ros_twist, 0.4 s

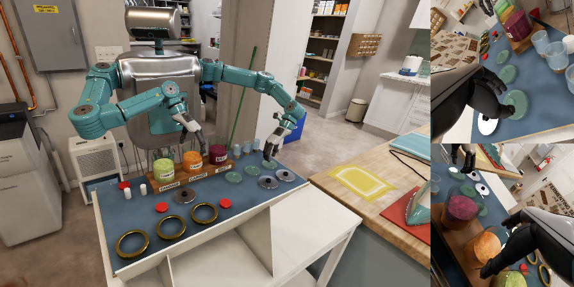R 403 -9 1046, 0 0 -100, 93 36 0, 96, tips 15 -12 123, 21 102 125, 4 106 126. L 508 324 963, -1 0 -100, -25 97 0, 35, tips 15 -22 124, 21 -72 125, 4 -73 126. Base. Camera 1086 -331 1480, -74 46 -49, 51 86 4

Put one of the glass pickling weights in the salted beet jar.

right_twist: {linear: {x: 0.049, y: -0.144, z: 0.059}, angular: {x: 0.00, y: 0.00, z: 0.14}}
right_gripper: {position: 0.096}
right_thumb: {thumb_x: 0.000, thumb_y: 0.000, thumb_z: 0.000}
right_index: {index_x: 0.000, index_y: 0.000, index_z: 0.000}
right_middle: {middle_x: 0.000, middle_y: 0.000, middle_z: 0.000}
left_twist: {linear: {x: 0.000, y: 0.000, z: 0.000}, angular: {x: 0.00, y: 0.00, z: 0.00}}
left_gripper: {position: 0.029}
left_thumb: {thumb_x: 0.000, thumb_y: -0.010, thumb_z: -0.003}
left_index: {index_x: 0.000, index_y: 0.011, index_z: -0.001}
left_middle: {middle_x: 0.000, middle_y: 0.006, middle_z: -0.001}
cmd_vel: {linear: {x: 0.000, y: 0.000}, angular: {z: 0.000}}
